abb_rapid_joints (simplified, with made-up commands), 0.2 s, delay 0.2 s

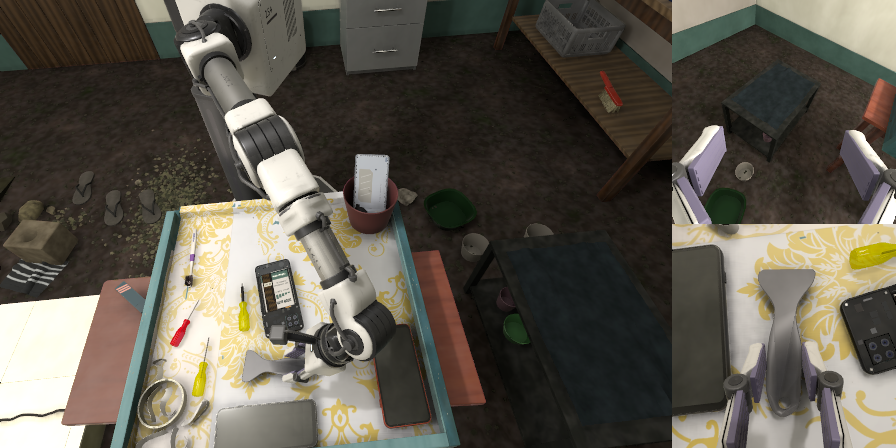R joints 98 42 34 -37 -83 -49, 459 -731 878, -55 -22 -80, -35 94 -1, 32. L joints 167 45 116 55 -15 74, 592 317 1180, 72 -54 -43, -54 -83 14, 96. Torso joints 655. Camera 615 -863 1562, -23 54 -81, 94 34 -3
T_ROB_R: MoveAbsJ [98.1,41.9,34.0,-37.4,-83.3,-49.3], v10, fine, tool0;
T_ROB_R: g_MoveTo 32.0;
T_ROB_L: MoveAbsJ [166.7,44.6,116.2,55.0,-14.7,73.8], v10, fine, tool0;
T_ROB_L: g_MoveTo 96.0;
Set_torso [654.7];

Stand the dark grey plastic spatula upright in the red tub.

T_ROB_R: MoveAbsJ [117.4,46.3,54.5,-47.9,-76.5,-27.8], v500, fine, tool0;
T_ROB_R: g_MoveTo 27.0;
T_ROB_L: MoveAbsJ [166.7,44.7,116.2,54.9,-14.6,73.9], v10, fine, tool0;
